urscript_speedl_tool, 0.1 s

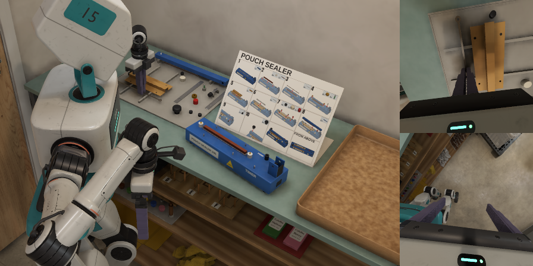R -105 985 881, 0 100 0, 0 0 -100, 128. L -202 1223 1770, 0 100 0, 57 0 82, 4. Base. Camera 1250, 2 63 77, 100 -3 0

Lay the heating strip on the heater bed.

speedl(in_tool([0.000, 0.000, 0.000, 0.00, 0.00, 0.00]), a=5) # right
rq_move(0) # right
speedl(in_tool([-0.031, -0.009, -0.116, 0.00, 0.00, 0.00]), a=5) # left
rq_move(255) # left
set_base([0.000, 0.000, 0.00])
